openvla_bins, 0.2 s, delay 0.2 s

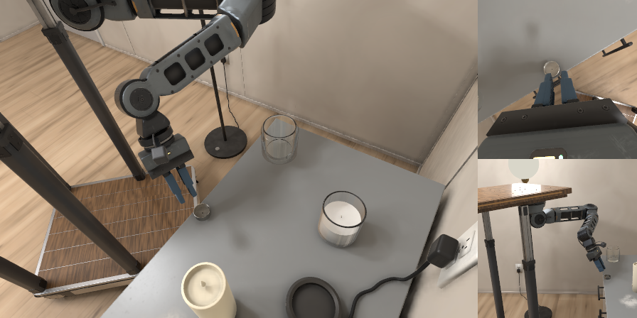R -117 75 647, 33 85 42, -84 47 -28, 18. Camera 597, -9 -64 -77

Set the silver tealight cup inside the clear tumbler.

133 138 131 133 126 129 49
